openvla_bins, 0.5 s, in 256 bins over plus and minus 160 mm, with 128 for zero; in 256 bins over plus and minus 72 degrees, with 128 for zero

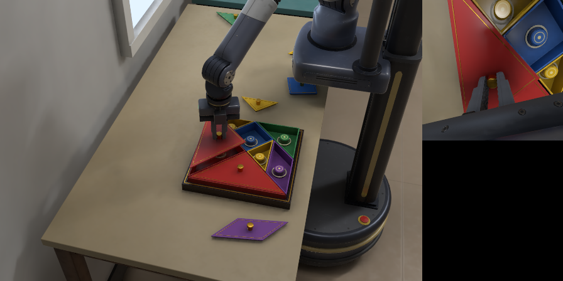R 23 -18 1455, 2 72 70, 100 -7 5, 17. Base. Camera 1075, -2 -73 -68

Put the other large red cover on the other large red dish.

128 130 127 128 129 129 0 128 128 128
